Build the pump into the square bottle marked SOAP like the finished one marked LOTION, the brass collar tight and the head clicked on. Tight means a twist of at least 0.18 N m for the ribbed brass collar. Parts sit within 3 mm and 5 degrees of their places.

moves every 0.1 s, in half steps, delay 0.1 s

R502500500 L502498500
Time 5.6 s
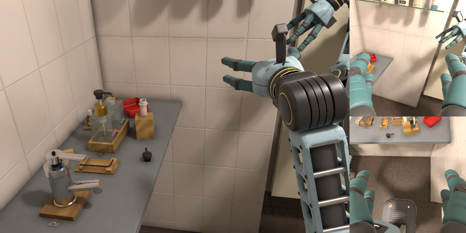C528 R581552474432573499509510599112t519434631i519566631m481566631r481434631e663553522 L535544393497510599599488504112t519566631i519434631m481434631r481566631e559609318

B500505500
B501518500
R503498496 L503500496 B501534500
B502547500
B502554500
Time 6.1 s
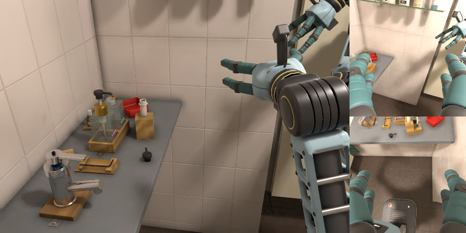C528 R579552464432573499509511599112t519434631i519566631m481566631r481434631e661552510 L533544382497510599599488504112t519566631i519434631m481434631r481566631e556609306

B503552500
B502543500
B501528500
hold
hold
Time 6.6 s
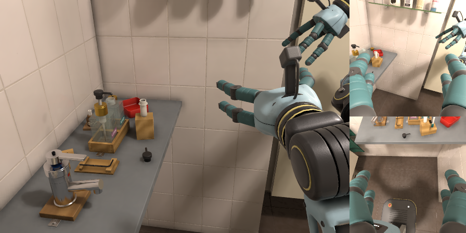C528 R575552443432573499509510599112t519434631i519566631m481566631r481434631e657553492 L529544362497509600599488504112t519566631i519434631m481434631r481566631e552608288

hold
hold
hold
hold
hold
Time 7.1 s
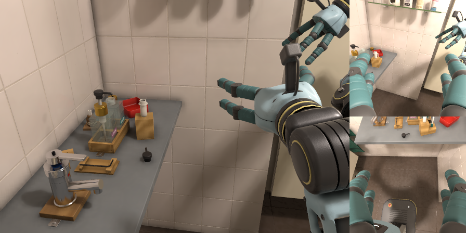C528 R575552445432573499509510599112t519434631i519566631m481566631r481434631e657553492 L529544363497509600599488504112t519566631i519434631m481434631r481566631e552609288

hold
hold
hold
hold
R490506497492496499500t500508500i500492500m500492500r500508500 L503508510499500490500t500492500i500508500m500508500r500491500
R476514497484492496500t500512500i500488500m500488500r500512500 L501518522501502480500t500488500i500512500m500512500r500488500
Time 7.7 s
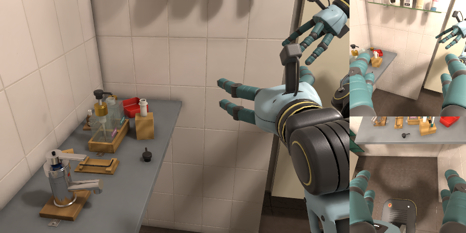C528 R575552445432573498509511599112t519436631i519564631m481564631r481436631e657553492 L529544364497510600599487504112t519564631i519436631m481436631r481564631e552609288

R464520495479490493500t500511500i500489500m500489500r500511500 L499526534500502472500t500489500i500512500m500512500r500489500
R460524495475488493500t500511499i500490499m500490499r500510499 L499528538500502468500t500489500i500511500m500511500r500489500
R455528492471486492500t500511500i500489500m500489500r500511500 L499528538501502466500t500489500i500511500m500511500r500489500
R447534489463486491500t500511500i500489500m500489500r500511500 L501532540499502464500t500489500i500511500m500511500r500489500
R421554485439484486500t500512500i500488500m500488500r500512500 L499544550501502450500t500489500i500511500m500511500r500489500
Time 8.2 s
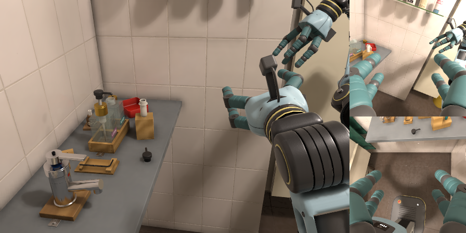C528 R567557443437575480502528596075t519455631i519546631m481546631r481454631e651555498 L529549371501509600594466503075t519545631i519454631m481454631r481546631e553611289

R394576480412484480500t500511500i500489500m500489500r500511500 L497562566501502434500t500489500i500511500m500511500r500489500
R376598479385492472500t500505500i500490500m500490500r500510500 L495588584503502406500t500489500i500511500m500511500r500489500
R373610481367502466500t500504500i500495500m500495500r500505500 L495610598502502381500t500495500i500511500m500511500r500489500
R384610490362516461500t500501500i500499500m500499500r500501500 L497622598504502367500t500495500i500505500m500505500r500495500
R397606498364528457500t500509498i500489498m500489498r500511498 L502626591505500361500t500498499i500502499m500502499r500498499
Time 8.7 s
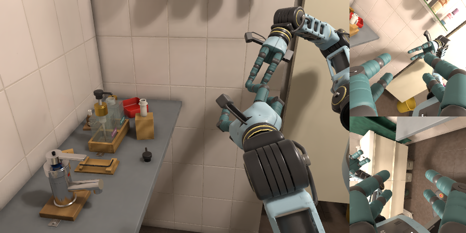C528 R544574438451551429510584554053t519466631i519535631m481535631r481465631e634574512 L527566387507505600556417500048t519532631i519468632m481468632r481532632e555619291

R410606512369538452500t500503499i500495499m500495499r500505499 L503630581507496358500t500488497i500515496m500515496r500485496
R418608527370548444500t500499500i500499500m500499500r500501500 L503632571508492354500t500496499i500506499m500506499r500494499
R429614549371556438500i500504501m500504501r500496501 L502636561508488352500t500502501i500499501m500499501r500501501
R439622566374562433500 L503636553508486350500
R453632580376564431500m500502500 L502638545510484350500t500503501r500504501
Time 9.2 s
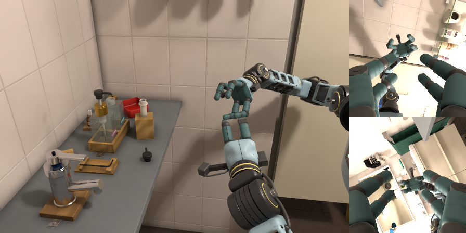C528 R528594444437502423546581464049t519467631i519532631m481532631r481468631e631618509 L527592402501494600461408495040t519529631i519472631m481472631r481528631e564629289

R466640590378566429500 L503640539512480350500i500498500m500498500
R481652596378568429500 L502644533512476350500
R497658598380568429500 L504646527512472350500
R515664599380568433500 L507648521516468353500
R530668595382568436500 L507654511516462353500
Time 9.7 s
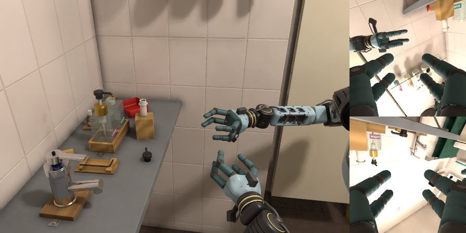C528 R523623463407491463537501407050t519467631i519533631m481533631r481467631e649631496 L527620410478494597404486477043t519529631i519470631m481470631r481529631e566626284

R547670589383568442500 L510664503516456355500
R562668581384570446500 L514672500514452355500
R575666571386572450500 L528676502513448358500e501542534
R586664562387574454500 L538674503513442360500e512560544
R598662552386578460500 L550670507514436365500e523574556
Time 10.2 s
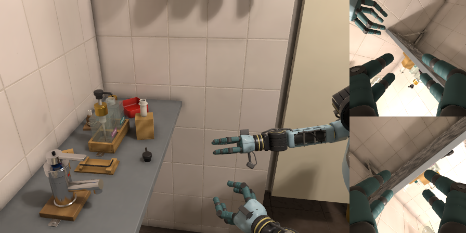C528 R533656480402516508483429432050t519467631i519533631m481533631r481467631e663636480 L530653410452518586447572455043t519529631i519470631m481470631r481529631e564629289

R608658541385582466500 L555664511514428367500e534586565
R618654526387588471500e544522365 L564652519513422371500e546594581
R623648515386592475500 L569638529513414375500e555596598
R629642499388600481500 L575616544512408381500e563594619
R631634487389604485500 L575594561512402385500e570586641
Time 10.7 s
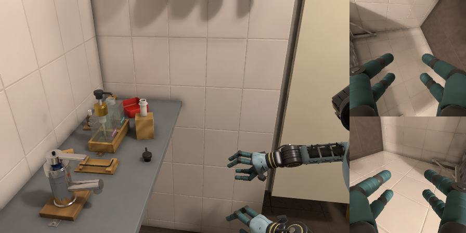C528 R556687486422553534451415520050t519467631i519533631m481533631r481467631e672639456 L541684414445557561545582464043t519529631i519470631m481470631r481529631e573647305

R629624473393610488500 L576562579511400386500e575572663
R626614463396614490500e483500356 L576532595509400388500e576552682
R618604449402620493500e475496371 L575502601506410396500e569528679
R609592438406624495500e483492413 L568480596504424408500e549504662
R594578434416620495500e489492446 L551474571503448434500e527492615
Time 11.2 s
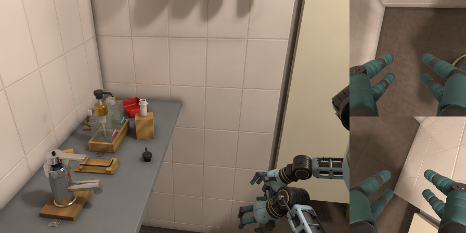C528 R581710479455583533494460591050t519467631i519533631m481533631r481467631e671639429 L555692431469588536595527517043t519529631i519470631m481470631r481529631e586657338

R577562436428610496500e501492480 L531480542501470462500e509490566
R553542453450580495500e503496496
R530522472e503498504
hold
R505502495496506499500
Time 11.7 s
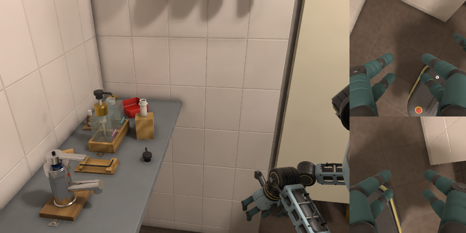C528 R592718471471593523542491590050t519467631i519533631m481533631r481467631e671638427 L559689437480592533595510529043t519529631i519470631m481470631r481529631e587655346

hold
hold
R500498500
R500494500 L500494500
R500488500e500490502 L500488500e500490500
R500480500e500480502 L500478500e500480500
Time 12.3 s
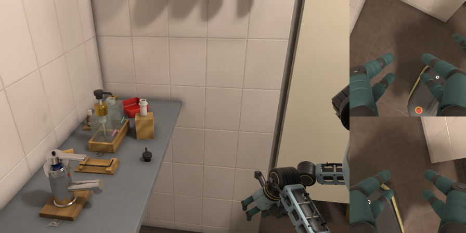C528 R592718471472593522542491590050t519467631i519533631m481533631r481467631e671638427 L559689437480592533595511529043t519529631i519470631m481470631r481529631e587655346

R500470500e500470502 L500470498e500468498
R500462500e498462500 L500462498e500460498
R500452498e498454500 L500454498e500452498
R500444498e500446500 L500446498e500446500
R500436498e500442500 L500438498e500444500
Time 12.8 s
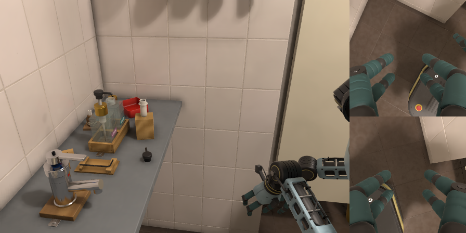C528 R592710471472593522542491590050t519467631i519533631m481533631r481467631e671630427 L559681437479592533595511529043t519529631i519470631m481470631r481529631e587648346

R500430500e502440498 L500430498e500442502
R500432500e502440498 L502430500e500442502
R500436500e500442500 L502436500e500442502
R500442498e500444500 L500442500e500442500
R500444498e500444500 L500444498e500444500
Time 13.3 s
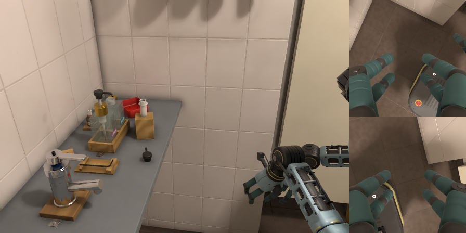C528 R592698471472593522542491590050t519467631i519533631m481533631r481467631e671618427 L559668437479592533595511529043t519529631i519470631m481470631r481529631e587636346

R500444498e500444500 L500444498e500444500
R500442498e500444500 L500442498e500444500
R500444500e500444500 L500444498e500444500
R500442500e500444500 L500442498e500444500
R500444500e500444500 L500444498e500444500
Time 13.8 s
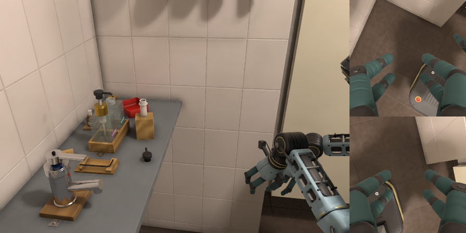C528 R592687471472593522542491590050t519467631i519533631m481533631r481467631e671607427 L559657437479592533595511529043t519529631i519470631m481470631r481529631e587625346

R500444498e500444500 L500444500e500444500
R500446498e500444500 L502446500e500444500
R500442498e500444500 L502442500e500444500
R500442498e500444500 L502442498e500444500
R500442498e500444500 L500442498e500444498
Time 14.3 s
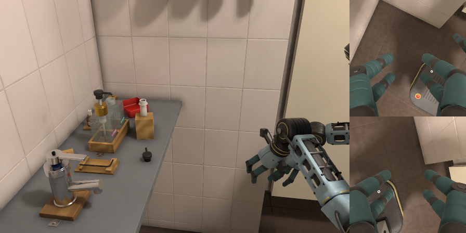C528 R592675471472593522542491590050t519467631i519533631m481533631r481467631e671596427 L559646437479592533595511529043t519529631i519470631m481470631r481529631e587614346

R502444498e500444500 L500444498e500444498
R502444500e500444500 L500444498e500444498
R502444500e500444500 L500444498e500444498
R500444500e500444500 L500444498e500444500
R500444498e498444500 L500446498e502444500
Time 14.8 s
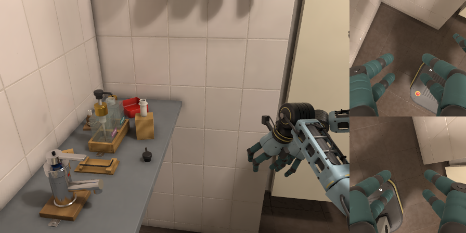C528 R592664471472593522542491590050t519467631i519533631m481533631r481467631e671585427 L559635437479592533595511529043t519529631i519470631m481470631r481529631e587603346

R500442498e500444500 L500442498e500444500
R500442498e500444500 L500442498e500444500
R500444498e500444500 L500444500e500444500
R500442498e500444500 L500444500e500444500
R500444498e500444500 L500444500e500444500
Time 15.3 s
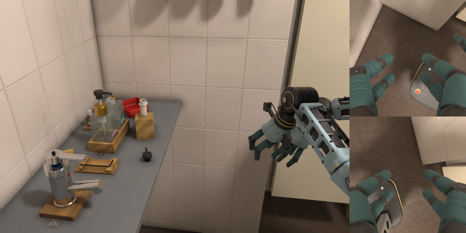C528 R592653471472593522542491590050t519467631i519533631m481533631r481467631e671574427 L559624437479592533595511529043t519529631i519470631m481470631r481529631e587592346

R500442498e500444500 L500442498e500444500
R500446500e498444500 L502444498e500444498
R500442500e500444500 L502442498e500442498
R500442500e500442500 L502442498e500442498
R500440498e500442500 L500440498e500442500
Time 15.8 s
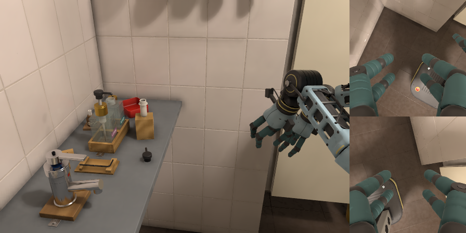C528 R592642471472593522542491590050t519467631i519533631m481533631r481467631e671563427 L559613437479592533595511529043t519529631i519470631m481470631r481529631e587581346

R500444498e500442500 L500444498e500442498
R500442498e500442500 L500442498e500442500
R500442498e500442500 L500442498e500442500
R500440498e500442500 L500442498e500442500
R502442498e500442500 L500442498e500442500
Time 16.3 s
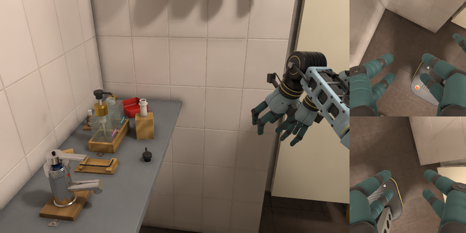C528 R592631471472593522542491590050t519467631i519533631m481533631r481467631e671552427 L559602437479592533595511529043t519529631i519470631m481470631r481529631e587570346

R502444498e500442500 L500444498e500442498
R502448498e498444502 L500448498e502442498
R500454498e498446502 L500454498e503444496
R500462498e498456502 L500462498e502454498
R500470498e498468502 L500470498e500466498
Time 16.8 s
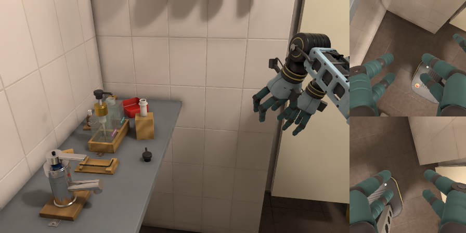C528 R592621471472593522542491590050t519467631i519533631m481533631r481467631e671541427 L559592437479592533595511529043t519529631i519470631m481470631r481529631e587558346

R500478500e500480500 L502480498e500478498
Re500490500
hold
L500496498
hold
hold
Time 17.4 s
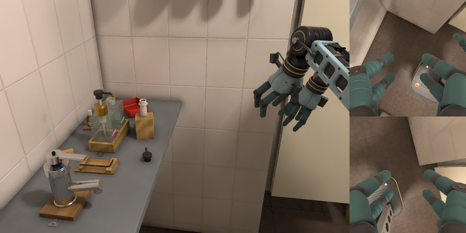C528 R592619471472593522542491590050t519467631i519533631m481533631r481467631e671538427 L559590437479592533595511529043t519529631i519470631m481470631r481529631e587556346

hold
hold
Le476494495
Le455488490
Le437482485
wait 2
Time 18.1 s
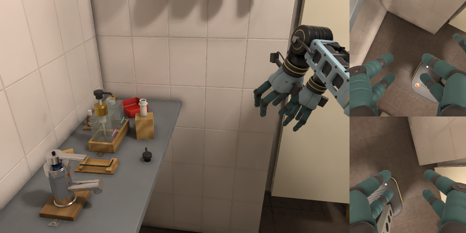C528 R592619471471593522542491590050t519467631i519533631m481533631r481467631e671538427 L559589437479592533595511529043t519529631i519470631m481470631r481529631e580554344

hold
hold
hold
B501500500
B506500498
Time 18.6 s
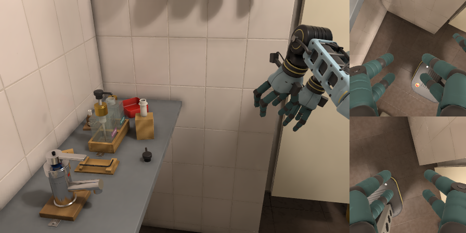C528 R592619471472593522542491590050t519467631i519533631m481533631r481467631e671538427 L559589437479592533595511529043t519529631i519470631m481470631r481529631e579554344

B513501496
B522502493
B530503491
B537503488
B544503486
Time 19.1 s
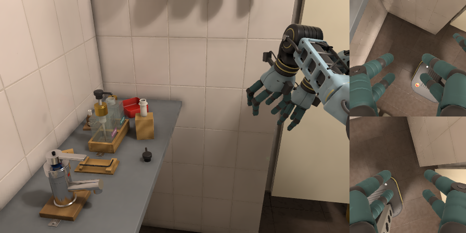C528 R585619472472593523544491589050t519467631i519533631m481533631r481467631e660538427 L551589439480592534596511527043t519529631i519470631m481470631r481529631e566554346

R498500498 B550504484
B555504482
B559504481
B563504480
B566505479
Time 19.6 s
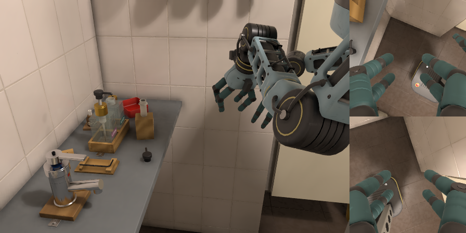C528 R563619478473593525550491586050t519467631i519533631m481533631r481467631e634538428 L527589447482592535597511521043t519529631i519470631m481470631r481529631e535554354

B567505478
B568505478
B567504479
B566504479
B563504480
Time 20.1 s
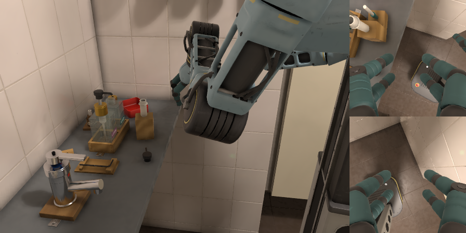C528 R535619487476593527556491582050t519467631i519533631m481533631r481467631e603538432 L497589459485592536599510514043t519529631i519470631m481470631r481529631e499554366

B560505481
B555504483
B550504484
B543503486
B537503488
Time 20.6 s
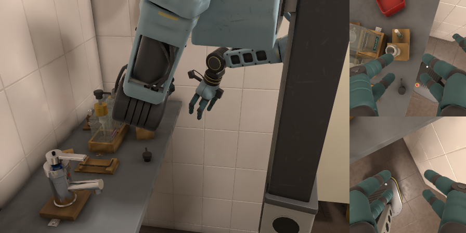C528 R513619496477593528561491578050t519467631i519533631m481533631r481467631e579538436 L473590471488592537599510507043t519529631i519470631m481470631r481529631e470554377

B530502490
B522502493
B513501496
B506501498
hold
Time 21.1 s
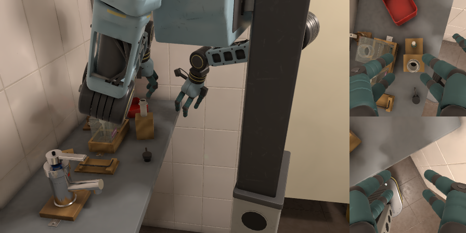C528 R504619501478593529563491577050t519467631i519533631m481533631r481467631e570538438 L463590476489592537599510505043t519529631i519470631m481470631r481529631e460554381

hold
hold
hold
hold
hold
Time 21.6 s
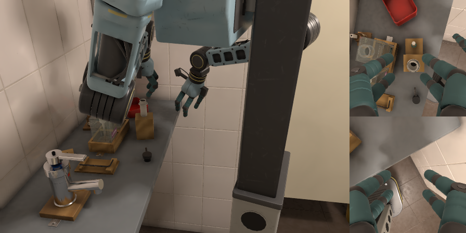C528 R504619501478593529564491577050t519467631i519533631m481533631r481467631e570538439 L464589476488592537599511505043t519529631i519470631m481470631r481529631e460554381

hold
hold
Le492496501
Le475490503
Le461484505
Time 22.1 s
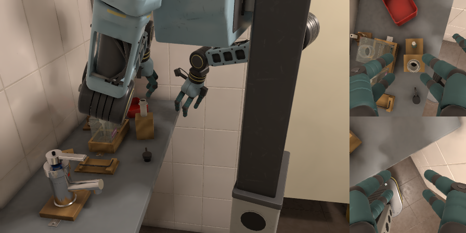C528 R504619501478593529564491577050t519467631i519533631m481533631r481467631e570538439 L464589476488592537599511505043t519529631i519470631m481470631r481529631e459553381

L501494504499496496500
L505486511498492488500e483486520
L510482517498488484500
L511484520498486482500
L510490517498488486500
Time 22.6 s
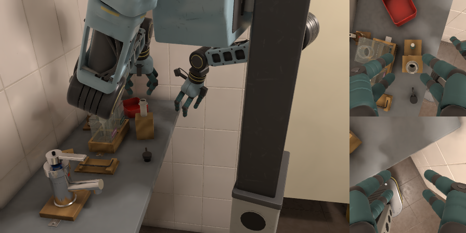C528 R504619501478593529564491577050t519467631i519533631m481533631r481467631e570538438 L465588478492593536599505509043t519529631i519470631m481470631r481529631e456551385

hold
hold
hold
hold
hold
hold
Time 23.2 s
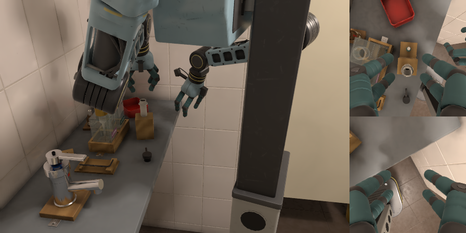C528 R504619501478593529564491577050t519467631i519533631m481533631r481467631e570538439 L466587480495594535599500513043t519529631i519470631m481470631r481529631e457550387

L501498496
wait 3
L500502498
L500516498
L500534500
L500544500
L500544498
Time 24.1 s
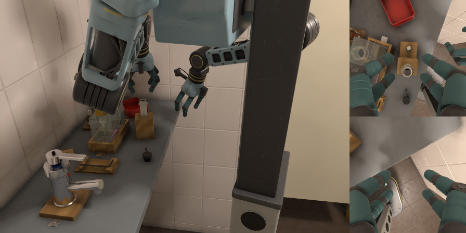C528 R504619501478593529564491577050t519467631i519533631m481533631r481467631e570538439 L465590480495594535599500513043t519529631i519470631m481470631r481529631e457551386

L500540498
L500534498
hold
L500510498
hold
